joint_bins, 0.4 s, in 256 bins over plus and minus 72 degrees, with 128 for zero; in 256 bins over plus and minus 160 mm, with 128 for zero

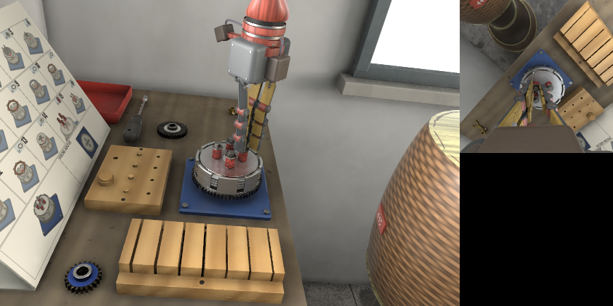R joints -1 5 38 107 -1 29 -148, 478 9 936, 0 -1 -100, 51 86 0, 14. Torso joints 266. Base. Camera 432 551 1256, 11 -83 -55, -97 -20 12

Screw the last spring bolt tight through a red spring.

128 128 128 128 128 127 125 0 128 128 128 128
